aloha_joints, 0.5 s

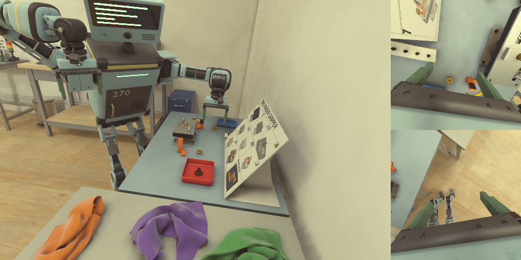R joints 11 135 35 115 133 -81 42, 407 -288 293, 0 0 -100, 0 -100 0, 110. L joints 109 54 -75 103 86 -98 1, 510 298 104, 0 -1 -100, -73 -69 0, 102. Torso joints 387. Base. Camera 1218 -417 531, -69 57 -45, 61 79 7
[1.894, 0.944, -1.302, 1.799, 1.506, -1.714, 0.024, 0.92, 0.198, 2.352, 0.604, 2.000, 2.318, -1.419, 0.729, 1.00, 0.387, 0.000, 0.000, 0.000]

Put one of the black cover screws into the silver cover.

[1.896, 0.879, -1.339, 1.341, 1.447, -1.643, -0.375, 0.55, 0.196, 2.353, 0.603, 1.999, 2.317, -1.418, 0.729, 1.00, 0.388, 0.000, 0.000, 0.000]
